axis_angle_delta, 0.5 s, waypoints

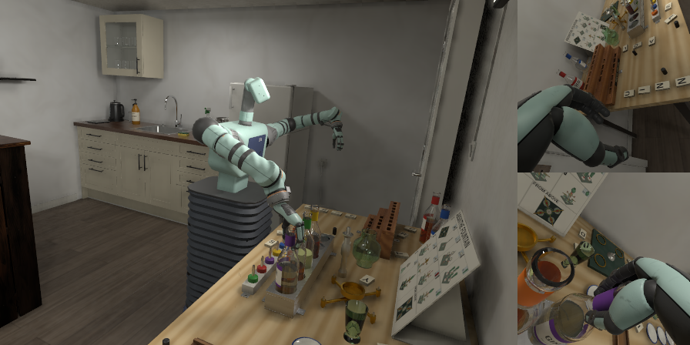R 512 -611 1020, 3 -5 -100, 90 -43 5, 20, tips 12 22 104, 17 53 105, 3 56 105. L 384 465 1129, 0 0 -100, -63 77 0, 44, tips 13 -11 104, 18 -68 106, 4 -67 106. Base. Camera 774 -1448 1448, -40 88 -25, 90 43 6

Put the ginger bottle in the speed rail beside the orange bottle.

right position: -0.1 0.1 -0.7; rotation: -0.62 -0.52 -0.58 0.1; gripper: 0.5; thumb: 0.2 2.0 -0.6; index: 0.0 -0.9 -0.3; middle: 0.0 -0.9 -0.3
left position: -0.1 0.1 0.0; rotation: -0.99 -0.13 0.03 0.1; gripper: 4.4; thumb: 0.0 0.0 0.0; index: 0.0 0.0 0.0; middle: 0.0 0.0 0.0
base: 0.0 0.0 0.0
